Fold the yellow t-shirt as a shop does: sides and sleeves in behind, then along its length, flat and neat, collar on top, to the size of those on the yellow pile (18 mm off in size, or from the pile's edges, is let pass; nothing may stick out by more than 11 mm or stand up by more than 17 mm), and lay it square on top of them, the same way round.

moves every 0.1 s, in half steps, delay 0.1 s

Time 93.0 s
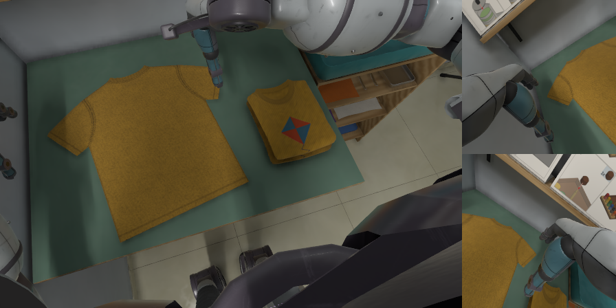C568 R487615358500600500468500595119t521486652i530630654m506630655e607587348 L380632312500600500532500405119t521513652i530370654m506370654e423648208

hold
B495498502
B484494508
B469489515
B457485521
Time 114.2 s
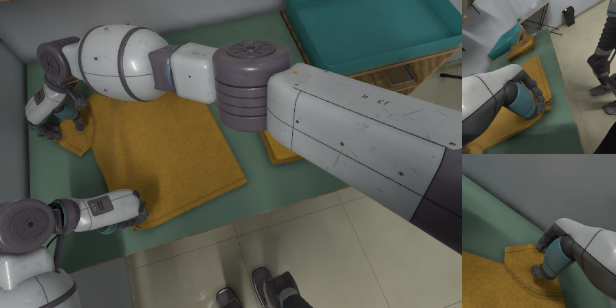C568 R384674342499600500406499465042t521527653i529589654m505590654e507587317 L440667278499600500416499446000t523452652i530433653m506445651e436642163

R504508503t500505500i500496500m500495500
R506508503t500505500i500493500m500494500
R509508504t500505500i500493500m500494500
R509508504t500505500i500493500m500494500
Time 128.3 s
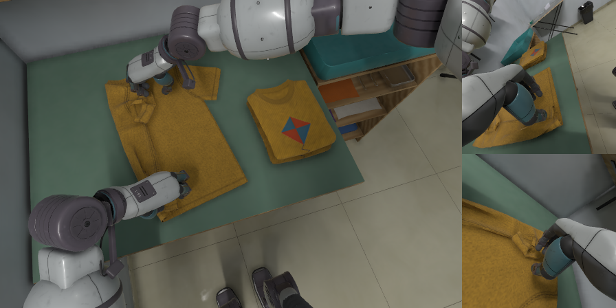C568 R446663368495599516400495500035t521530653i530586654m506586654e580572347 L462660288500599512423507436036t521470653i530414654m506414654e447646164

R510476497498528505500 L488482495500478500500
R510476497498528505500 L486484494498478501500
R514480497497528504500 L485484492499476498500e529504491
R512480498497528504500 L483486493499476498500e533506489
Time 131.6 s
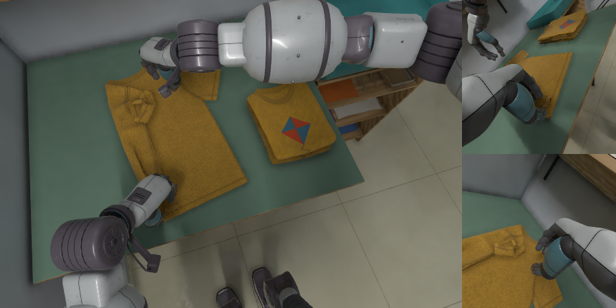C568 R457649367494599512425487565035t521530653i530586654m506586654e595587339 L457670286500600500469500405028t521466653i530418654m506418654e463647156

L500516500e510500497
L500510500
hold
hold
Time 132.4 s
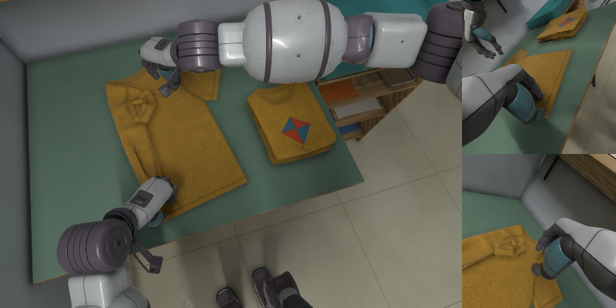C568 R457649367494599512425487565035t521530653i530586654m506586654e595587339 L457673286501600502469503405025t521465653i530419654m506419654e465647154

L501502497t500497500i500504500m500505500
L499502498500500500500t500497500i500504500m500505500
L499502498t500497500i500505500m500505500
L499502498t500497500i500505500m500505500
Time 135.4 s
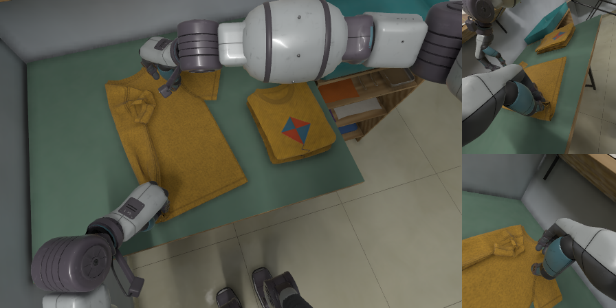C568 R457648367494599513425487565035t521530653i530586654m506586654e595587339 L456665283501599513455512412000t520450653i530437655m506444652e456643147

L491484491507514501500
L490486490507514501500
L489488488510512502500
L489490488510512502500
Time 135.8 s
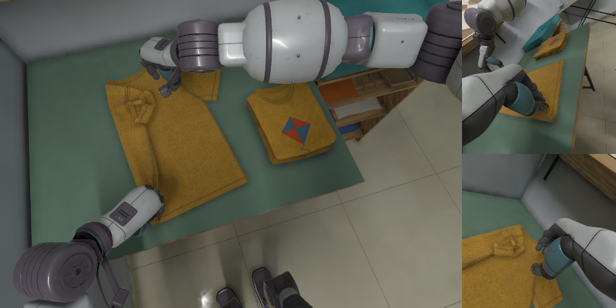C568 R457649367494599512425487565035t521530653i530586654m506586654e595587339 L454661281502598519445517418000t520450653i530437655m506444652e448639143

L486490487510512502500
L482490487510512502500
L484494486510512502500
L484498486510512502500
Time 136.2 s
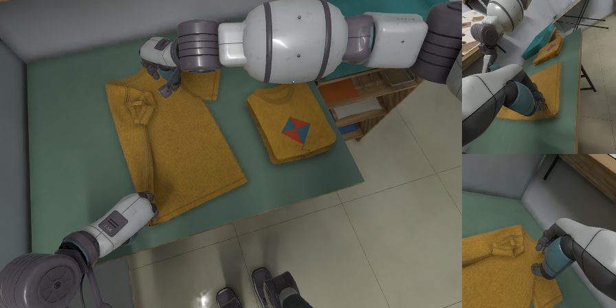C568 R457649367494599512425487565035t521530653i530586654m506586654e595587339 L450659278502596527437522426000t520450653i530437655m506444652e442635138

L481502485507512501500e482484483
L479506486504510500500
L477510487503510501500
L480514488502510499500
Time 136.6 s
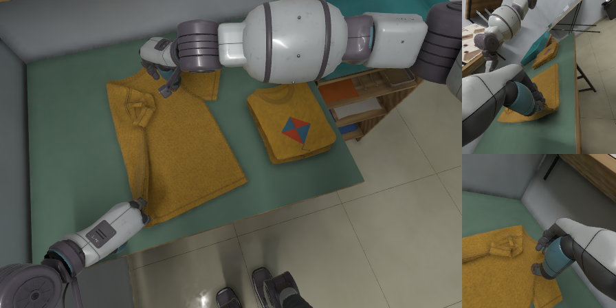C568 R457649367494599512425487565035t521530653i530586654m506586654e595587339 L446659276504595532431526432000t520450653i530437655m506444652e438631134

L480518488502510499500
L481516490
L488510495500504500500
L495504496
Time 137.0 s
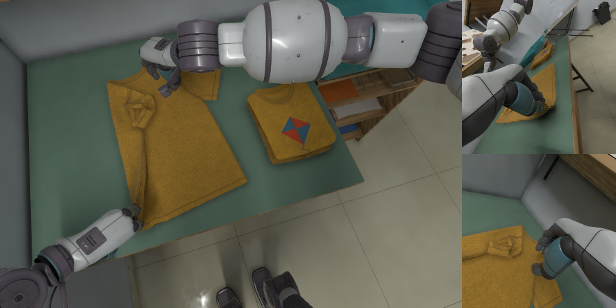C568 R457649367494599512425487565035t521530653i530586654m506586654e595587339 L443662274507594533428527437000t520450653i530437655m506444653e436630133

L496500497
hold
hold
hold
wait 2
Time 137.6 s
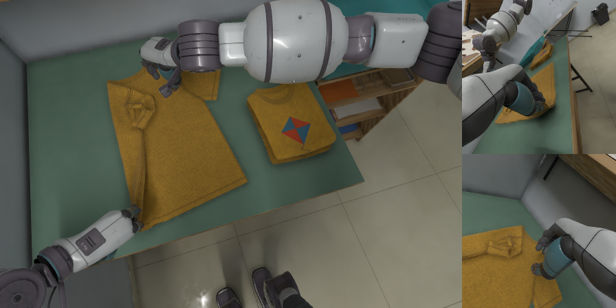C568 R457648367494599513425487565035t521530653i530586654m506586654e595587339 L443662273507594533427527437000t520450653i530437655m506444653e435629133

hold
hold
hold
L500500500497500506500
L505496504494500510500
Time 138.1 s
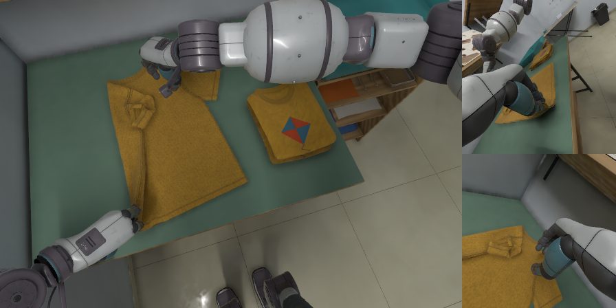C568 R457648367494599513425487565035t521530653i530586654m506586654e595587339 L443662273507594532427526437000t520450653i530437655m506444653e435629133

L505494509492500511500
L504496512493498513500
L501496515491498514500
L505496513490500515500
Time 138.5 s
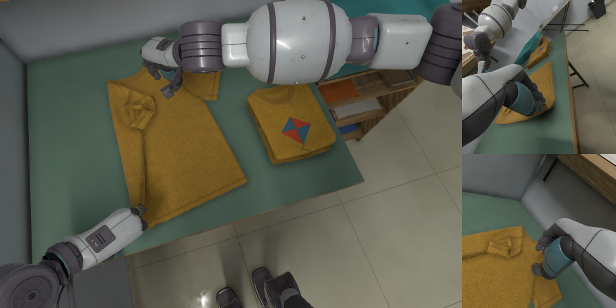C568 R458648366493599513425486565035t521530653i530586654m506586654e595587339 L446661274499596529426518435000t520450653i531437655m506443653e434630135

L507496512491500516500
L509496513491498516500
L506498515489498517500m501505497e500518538
L508502516489498517500e504522541
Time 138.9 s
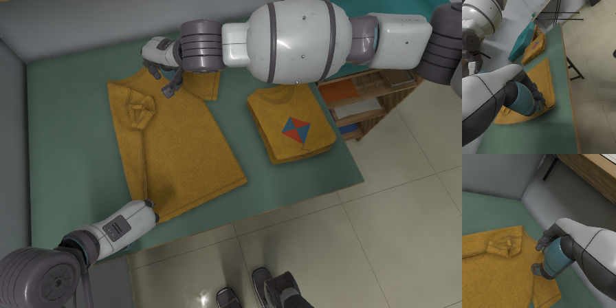C568 R458648367493599513425486565035t521530653i530586654m506586654e595587339 L449659276487597522425505434000t519449653i531437655m506443653e433633141

L518502513490500519500e502520542
L528498510491502521500
L528496510491504521500
L523504508490504519500
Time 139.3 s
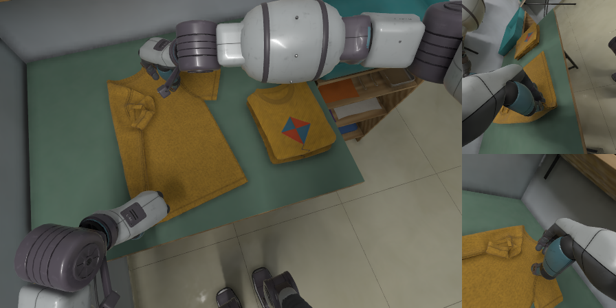C568 R457648367494599513425487565035t521530653i530586654m506586654e595587339 L452660279471595514426487434000t519450653i531438655m506443653e433638153

L519510510492506518500
L520510512492506520500
L522510511491504521500
L524510510490504519500
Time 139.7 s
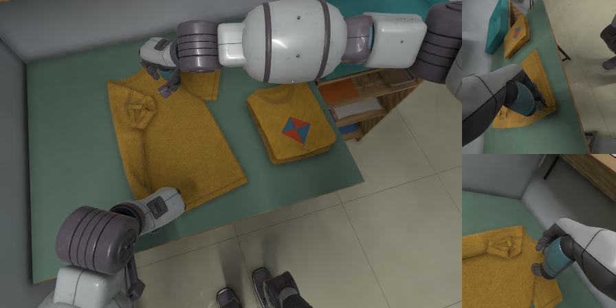C568 R457649367494599512425487565035t521530653i530586654m506586654e595587339 L456662281458590509426472438000t519450653i531438655m506443653e434641162

L523512508492504518500
L521514509492504518500
L518516508492504518500e517514536
L516516509492504518500i498519492
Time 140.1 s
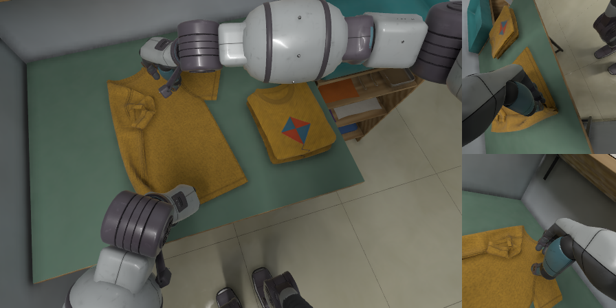C568 R457649367494599512425487565035t521530653i530586654m506586654e595587339 L460664283445584504430457443000t519450653i531438655m506442653e436644171

L517518507492504515500
L515518508494504514500
L514520506494502514500
L514518504493502513500
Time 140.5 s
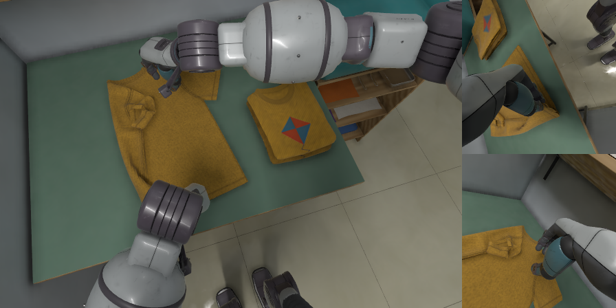C568 R457649367494599512425487565035t521530653i530586654m506586654e595587339 L463668284436577502434447447000t519449653i530438655m506442653e438645175

L512516505495502512500
L509514504496502509500
L505506502498502505500
hold
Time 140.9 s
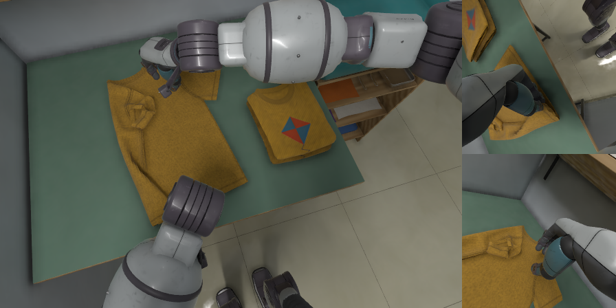C568 R457649367494599512425487565035t521530653i530586654m506586654e595587339 L465671285429571500439439450000t519449653i530437655m506442653e440646180

L500500500500500500500
hold
hold
hold
hold
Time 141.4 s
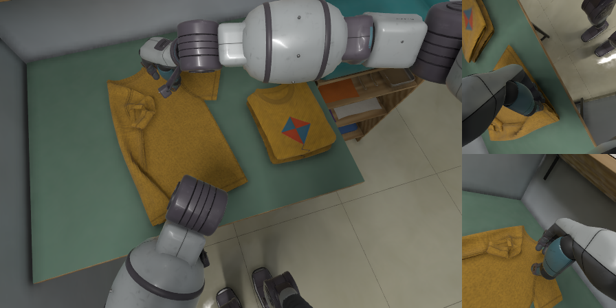C568 R457649367494599512425487565035t521530653i530586654m506586654e595587339 L465671285429571500439438451000t519449653i530437655m506442653e440646180

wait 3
R490500498500504500500t500502500m500499500
R482500496500508500500t500505500i500496500m500496500
R472502494497510499500t500505500m500495500
R467502493497512499500i500496500m500495500
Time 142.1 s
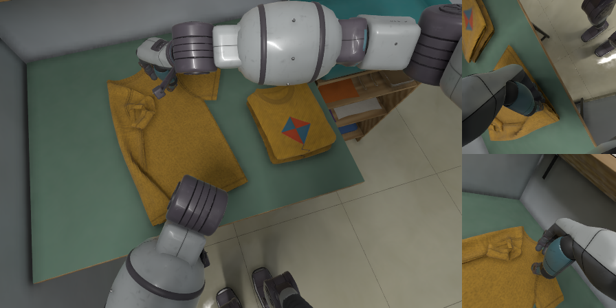C568 R453649366494599512429488569029t521534653i530583654m506583654e591589339 L465671285429571500439438451000t519449653i530437655m506442653e440646180

R464504492497516499500i500499500m501500500e452512499
R461508491497518499500t501507498i500496499m500499499e448514496
R460510492498520501500t500501500i500498500m500499500e444518493
R459514490498520501500t500503499i500498500
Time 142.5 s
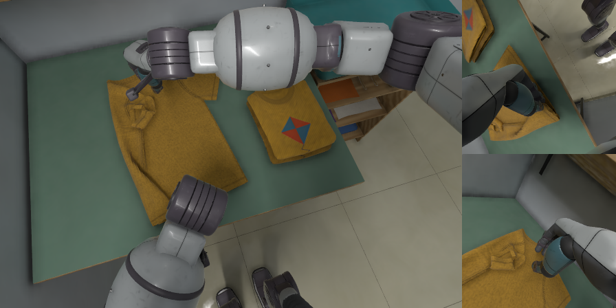C568 R445650365496599510439490578021t522539652i530580654m506581654e580592338 L465671285429571500439438451000t519449653i530437655m506442653e440646180

R459516490497520499500t500506498i500496499m500497499
R461516491497522499500t500498500i500501500m500501500
R465522494497524499500i500501501m500501501
R468524495496524500500t499494502m500501501 L500500500
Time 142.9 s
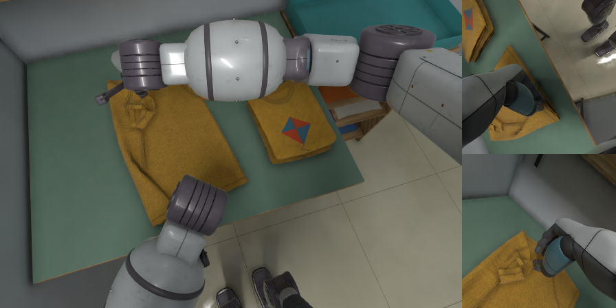C568 R438654363497600508450492586019t522540652i530579654m506580654e570596336 L465671285429571500439438451000t519450653i530437655m506442653e440646180

R470524495496522502500
R475528495498522501500
R481530494497522499500e457516482
R483528498497520499500e462512484
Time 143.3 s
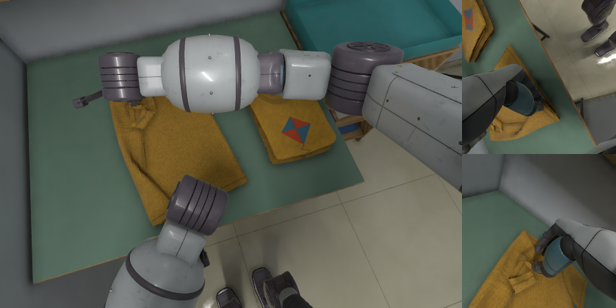C568 R431661362498600504468495595024t521535653i530580655m506581654e557602331 L465671285429571500439438451000t519450653i530437655m506442653e440646180

R486526499497518499500e466512484
R490530498497518499500e473514483
R495532498497514499500e477514483
R496534500497510499500e481512485
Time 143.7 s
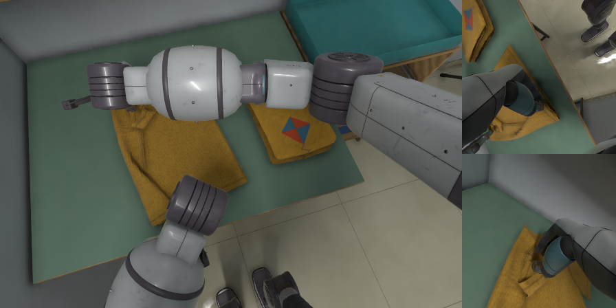C568 R429666362499600502480498598024t521535653i530580655m506580654e551604328 L465671285429571500439438451000t519450653i530437655m506442653e440646180

R496530502497508499500
R497526499497506499500
R499512498
hold
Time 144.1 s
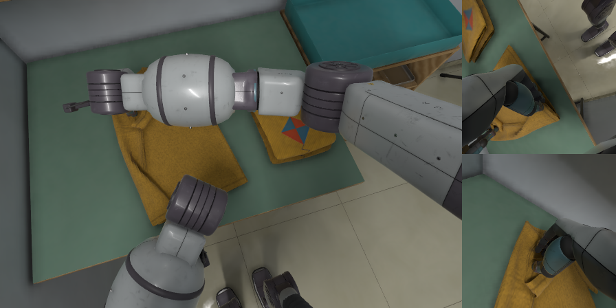C568 R428672362500600500485500599024t521535653i530580655m506580654e548606325 L465671285429571500439438451000t519450653i530437655m506442653e440646180

hold
hold
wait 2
R501502502t500503500i500497500m500498500
R503502501t500506500i500494500m500495500
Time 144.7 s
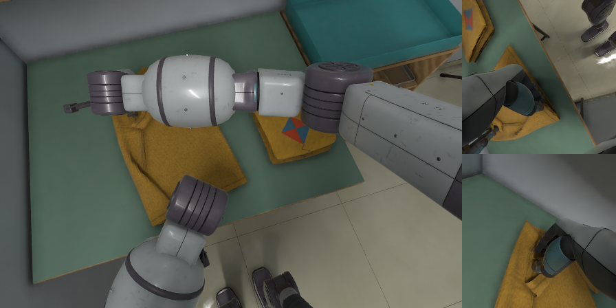C568 R429673362500600500485500599023t521536653i530579655m506580654e548606325 L465671285429571500439438451000t519450653i530437655m506442653e440646180

R504502500i500494500m500495500
R504502500t500505500i500494500m500495500
R504502500t500505500i500494500m500495500
R503502501t500505500i500493500m500495500
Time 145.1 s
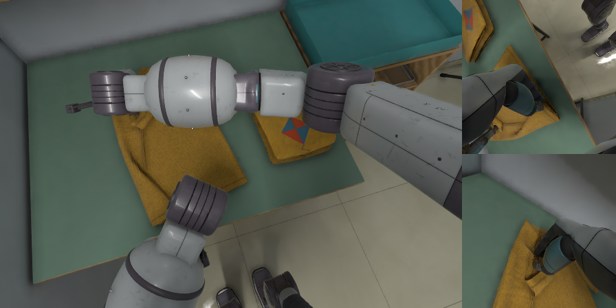C568 R430673362500600500485500599011t521541653i530573655m506574655e549607325 L465671285429571500439438451000t519450653i530437655m506442653e440646180

Rt500505500i500493500m500495500
Rt500505500i500493499m500495500
Rt500505500i500493499m500495500
Rt500506500m500494500
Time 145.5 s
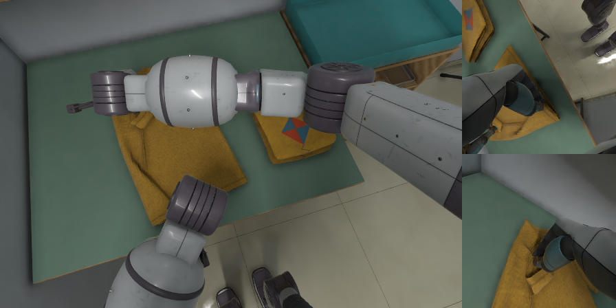C568 R430673362500600500485500599000t521546654i530565655m506568655e549607325 L465671285429571500439438451000t519450653i530437655m506442653e440646180

Rt500507500m500494500
Rt500504499m500494500
Rt501514495i499489496m500497498
Rt502524491i499483493m500494496
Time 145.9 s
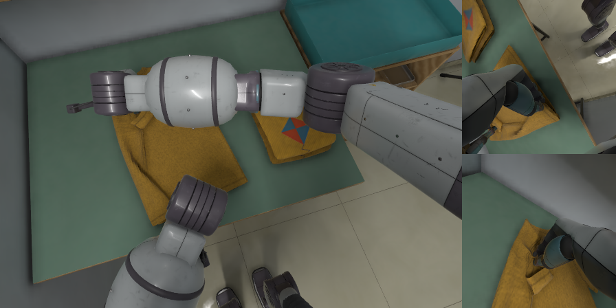C568 R430673362500600500485500599000t521547655i530564655m506562655e549607325 L465671285429571500439438451000t519450653i530437655m506442653e440646180

Rt503532487i498479491m501493495
Ri498479491
hold
Ri494483492
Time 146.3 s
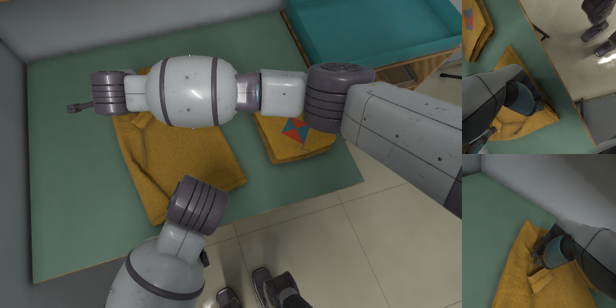C568 R430673362500600500485500599000t521550654i533561655m506562654e549607325 L465671285429571500439438451000t519450653i530437655m506442653e440646180

hold
hold
R500496500502498499500i492487494
R500488500503494501500
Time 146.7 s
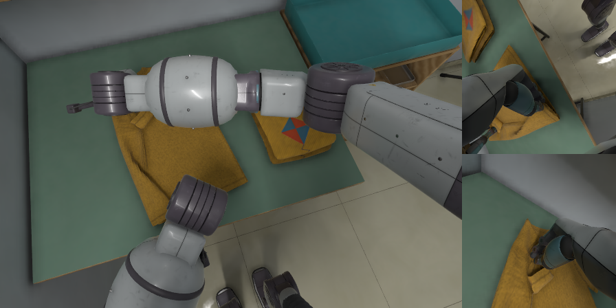C568 R430673362500600500484500599000t521552653i535559654m506563654e549607325 L465671285429571500439438451000t519450653i530437655m506442653e440646180

R499482498503490501500
R499478498503486501500i497482492
R497476499505484502500t506527489
R497474499505484502500
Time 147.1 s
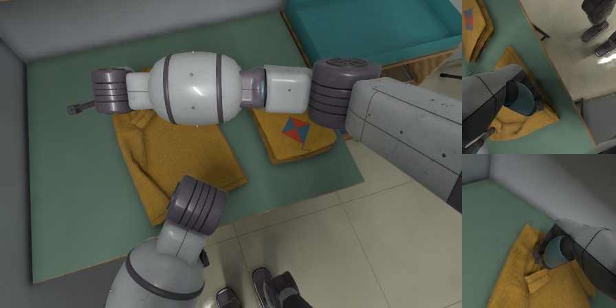C568 R429669362499600503476497597000t519552653i532561655m506564655e551605327 L465671285429571500439438451000t519450653i530437655m506442653e440646180

R497474499505484502500
R497476499504484503500i495484493e517482516
R497480499504486503500
R497480499504488503500
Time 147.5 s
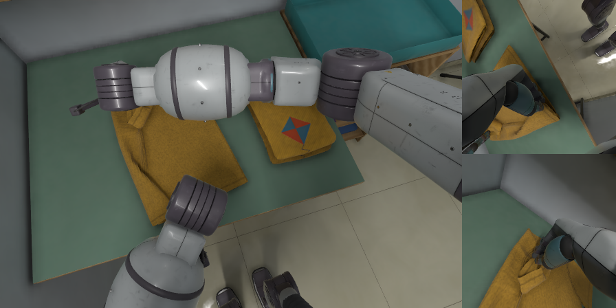C568 R429663362497600507464492593000t517552653i528562655m506564655e556602330 L465671285429571500439438451000t519450653i530437655m506442653e440646180

R499488498503492501500i500481492
R500494500500496500500
hold
hold
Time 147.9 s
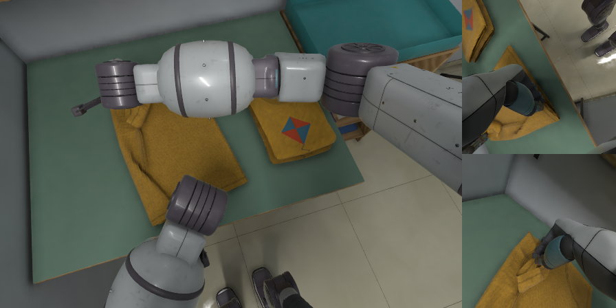C568 R428661361496600508460491591000t518552653i532560654m506565655e557601331 L465671285429571500439438451000t519450653i530437655m506442653e440646180

hold
Ri496484493
hold
hold
Ri494489495
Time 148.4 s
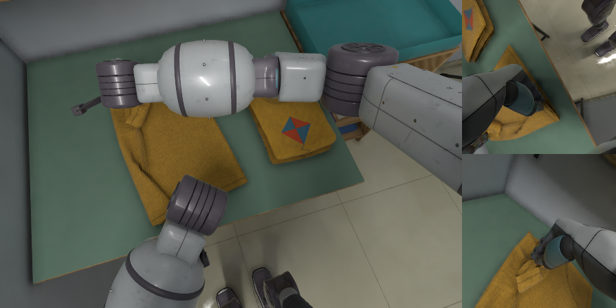C568 R428661361496600508460491591000t518552653i535556653m506565655e557601331 L465671285429571500439438451000t519450653i530437655m506442653e440646180

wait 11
R497492499502496499500 L497496499499498498500
R493486499504490500500 L495492498500498496500
R490480498504488500500 L494490497502498495500
R491482496504486500500 L493492495502496495500
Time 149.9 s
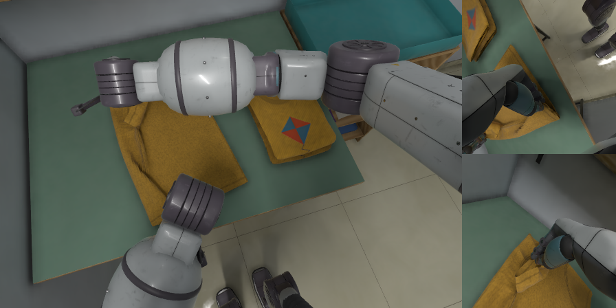C568 R427658361496599510455489589000t518553653i535556653m506565655e557599332 L464670284431572499438440450000t519450653i530437655m506442653e440646179

R491478496504484500500 L491490496501496493500
R489476497504482500500 L491488496501496493500
R486476496504482500500e504478516 L489488497501496493500
R486478494504482500500 L488488495502496490500
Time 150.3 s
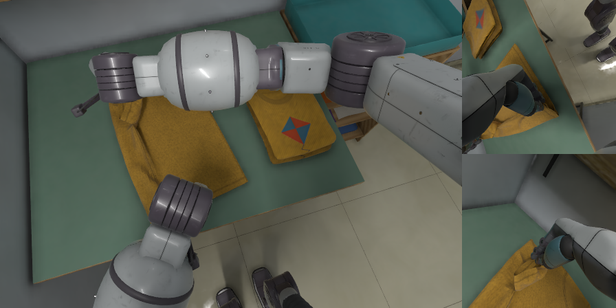C568 R425653361495599513444486582000t518553653i535556653m506565655e558596335 L462668283435576498436444447000t519450653i530437655m506442653e439646178

R484478495505480502500 L486488496502496490500
R482476496507478501500 L486488496502494490500
R483482493506478499500 L486488494502494490500
R482486492504478500500 L485488492502494492500
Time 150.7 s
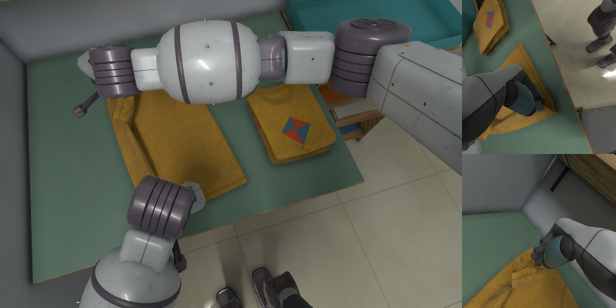C568 R421649360493598517432483571000t518553653i535555653m506565655e558592337 L460665282442581496434450444000t519450653i530437655m506442653e438645175

R480488492504478500500 L485488492502494492500
R478490493506476499500 L483488493502494490500
R477494492505476497500e490474512 L482488492502494490500
R477494492503476496500 L482490492502494490500
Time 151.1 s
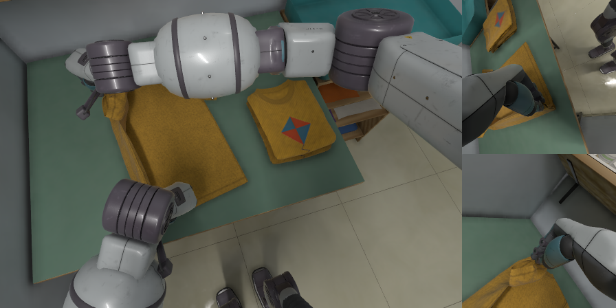C568 R416647358491598520420481557000t518554653i535555653m506566655e557588339 L456663281448585495433456440000t519450653i530437655m506442653e437644172

R475492491503476496500 L480492492503494489500
R474496489503476496500 L479492491503494489500
R472496490503476496500 L481494490502496490500
R472494490503476496500 L483494493502496490500e504498482
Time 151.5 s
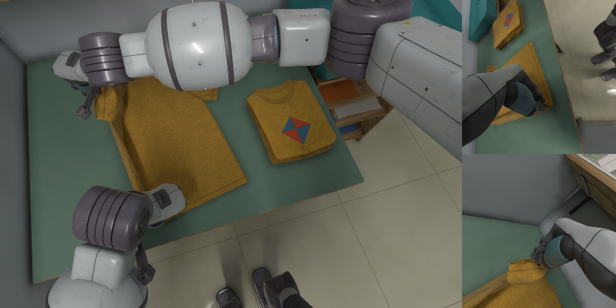C568 R410646356490597521411482541000t518554653i534555652m506566655e553583341 L452661279455589495432462437000t519450653i530437655m506442653e436643167

R472498490504476495500 L483498493502494492500
R471498488504476495500 L485500492504494491500
R471498488503476496500 L485500492503496489500
R468498487501478497500 L483500493502496492500
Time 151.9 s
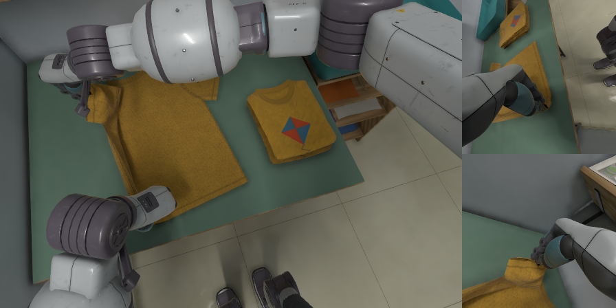C568 R405645354490597522405484526000t518554653i534555652m506566655e549579341 L450661277461592495432468434000t519450653i530437655m506442653e437642164

R467504488500482496500e464474501 L485502492502496492500
R466512487497482495500 L487502493502496492500
R466520487495484496500 L486502494502496492500
R466526487497486495500 L487504493502496492500
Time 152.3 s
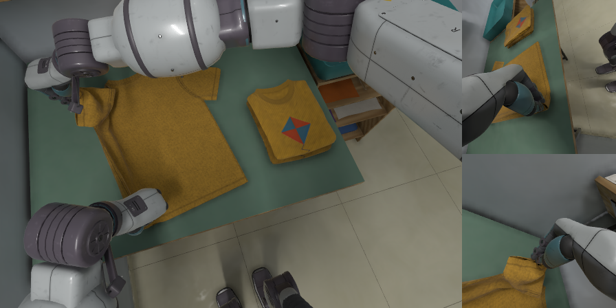C568 R396648351491598519401488511000t518554653i534555652m506566655e539574341 L446661276468595496432474431000t519450653i530437655m506442653e437641159

R467530486498486496500 L488504495502496492500
R469530485498486496500 L489504497503496494500
R473530487498488496500 L491504496502496495500
R476524488496492497500 L494504497
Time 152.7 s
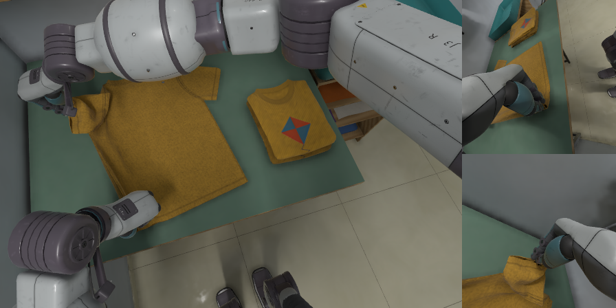C568 R390655347492598517400492501000t518554653i534555652m506566655e530574337 L444662275474596497433479429000t519450653i530437655m506442653e437641156

R485512492497494499500 L495502498501498497500
R495504498500498500500
Re498492501
hold
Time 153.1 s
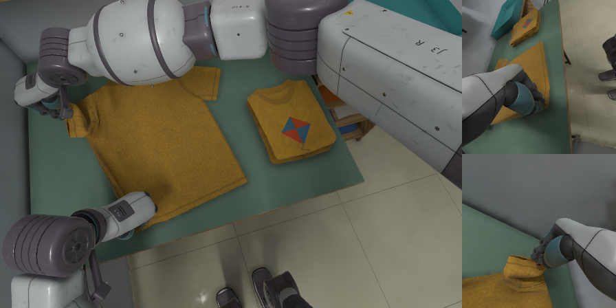C568 R387656346492598515400492499000t518554653i534555652m506566655e527575335 L443663275475597497433480428000t519450653i530437655m506442653e437640155

hold
hold
hold
hold
